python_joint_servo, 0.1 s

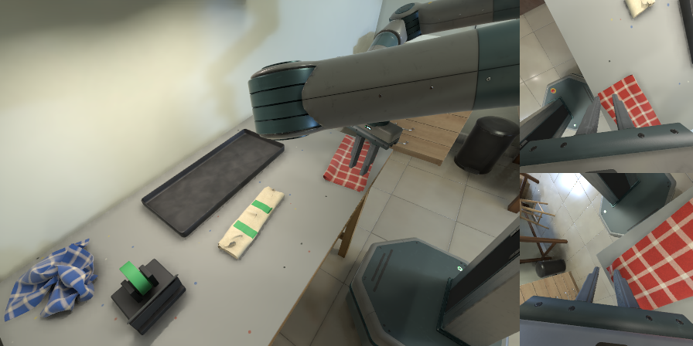R joints 73 19 -107 105 -93 96 -49, 407 -125 821, -32 -37 -87, 58 65 -49, 35. L joints 79 34 -110 137 61 -80 1, 386 130 873, 5 -1 -100, 96 -28 5, 29. Torso joints 774. Base. Camera 252 743 1378, 48 -56 -67, -79 -62 -5
right.servo_j([1.267, 0.335, -1.862, 1.828, -1.629, 1.668, -0.855])
right.gripper.move(0.035)
left.servo_j([1.383, 0.599, -1.921, 2.387, 1.067, -1.391, 0.016])
left.gripper.move(0.029)
torso.move(0.774)
base.move(0.000, 0.000, 0.000)

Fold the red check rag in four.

right.servo_j([1.266, 0.375, -1.854, 1.886, -1.672, 1.629, -0.837])
left.servo_j([1.428, 0.597, -1.950, 2.323, 1.123, -1.317, -0.246])
